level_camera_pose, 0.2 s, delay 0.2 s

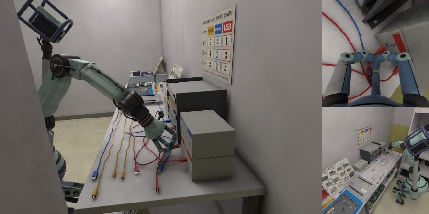R 20 408 712, 57 82 7, 46 -25 -85, 1, tips 0 -8 133, 6 4 130, -7 6 134. Base. Camera 448, -2 31 95, 100 6 0
R505602428557582507546475415001t500500500i500500500m500500500 B500500500

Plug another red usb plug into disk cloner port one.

R507603427557582507546475415000t500505496i496498498m507493494
